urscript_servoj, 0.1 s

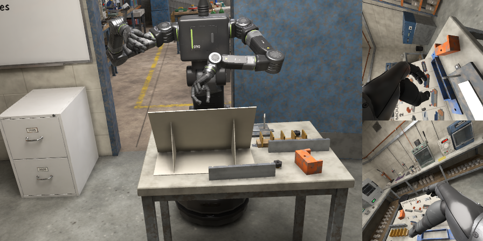R joints 63 52 -28 96 -91 59 -115, 551 -214 485, 14 91 -38, 99 -15 -1, 96, tips 15 -12 123, 21 106 124, 4 106 125, -13 107 122, -28 104 102. L joints 63 28 -80 115 22 -68 7, 479 7 176, 61 24 -75, -37 93 0, 26, tips 15 -26 124, 24 -67 125, 6 -67 125, -10 -40 64, -21 -39 58. Torso joints 375. Base. Camera 2041 114 765, -91 -13 -40, -11 99 -7
servoj([1.1020, 0.9158, -0.4911, 1.6832, -1.5955, 1.0322, -2.0093]) # right
rq_move(0) # right
set_thumb([0.015, -0.012, 0.123]) # right
set_index([0.021, 0.106, 0.124]) # right
set_middle([0.004, 0.106, 0.125]) # right
set_ring([-0.013, 0.107, 0.122]) # right
set_little([-0.028, 0.104, 0.102]) # right
servoj([1.1030, 0.4908, -1.3919, 2.0089, 0.3813, -1.1911, 0.1198]) # left
rq_move(186) # left
set_thumb([0.015, -0.026, 0.124]) # left
set_index([0.024, -0.067, 0.125]) # left
set_middle([0.006, -0.067, 0.125]) # left
set_ring([-0.010, -0.040, 0.064]) # left
set_little([-0.021, -0.039, 0.058]) # left
set_torso([0.375])
set_base([0.000, 0.000, 0.0000])

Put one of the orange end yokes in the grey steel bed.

servoj([1.1028, 0.9155, -0.4918, 1.6846, -1.5968, 1.0324, -2.0074]) # right
servoj([1.1027, 0.4876, -1.4002, 1.9944, 0.3917, -1.1544, 0.0949]) # left
rq_move(136) # left
set_thumb([0.015, -0.015, 0.124]) # left
set_index([0.024, -0.078, 0.125]) # left
set_middle([0.006, -0.078, 0.125]) # left
set_ring([-0.010, -0.040, 0.066]) # left
set_little([-0.021, -0.039, 0.059]) # left
